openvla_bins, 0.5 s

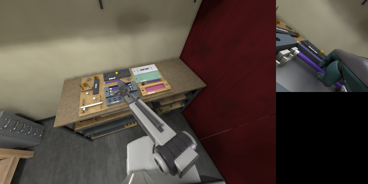R -198 -58 1024, -14 19 97, -28 -95 14, 11, tips 15 35 121, 23 62 123, 6 62 123, -8 29 64, -17 31 56. Base. Camera 1658, 0 -60 -80

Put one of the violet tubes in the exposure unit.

128 128 128 128 128 128 45 127 119 130 129 134 129 129 135 130 128 128 128 128 128 128 128 128 128
